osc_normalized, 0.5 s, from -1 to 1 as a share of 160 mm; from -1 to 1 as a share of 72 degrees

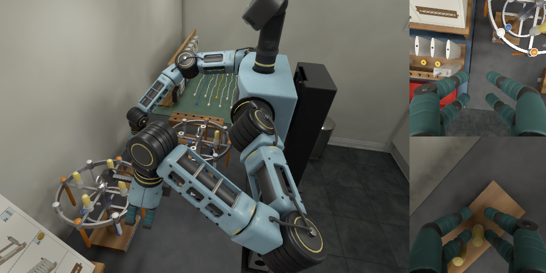R 549 -81 54, 15 -14 -98, -71 -71 -1, 16, tips 19 -16 131, 19 16 131, -19 17 131, -19 -17 131. L 300 440 351, 20 1 -98, 10 -100 1, 23, tips 18 19 131, 19 -19 131, -19 -19 131, -19 20 131. Base. Camera 123 759 854, 10 -78 -61, -99 -17 4

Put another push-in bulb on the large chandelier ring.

[0.001, 0.006, 0.152, 0.000, 0.000, 0.000, 0.79, 0.000, 0.014, -0.001, 0.000, -0.016, -0.003, 0.000, -0.020, 0.003, 0.000, 0.019, 0.003, 0.000, 0.000, 0.000, 0.000, 0.000, 0.000, 0.59, 0.000, 0.000, 0.000, 0.000, 0.000, 0.000, 0.000, 0.000, 0.000, 0.000, 0.000, 0.000, 0.000, 0.000, 0.000]
